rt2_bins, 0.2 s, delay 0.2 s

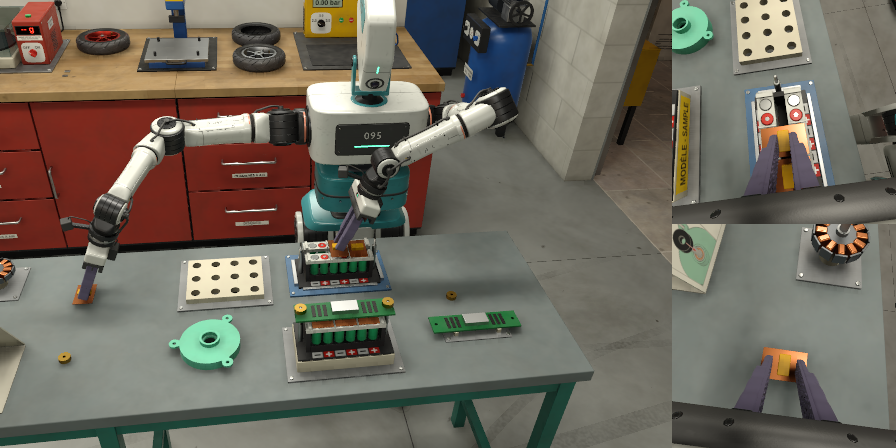R 375 -763 29, 0 -39 -92, -100 1 0, 35. L 344 -109 106, 0 -39 -92, -100 -1 0, 17. Base. Camera 1621 -345 1094, -80 14 -58, 14 99 4

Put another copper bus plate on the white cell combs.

0 128 128 128 128 128 128 184 128 128 127 128 128 128 237 128 128 128
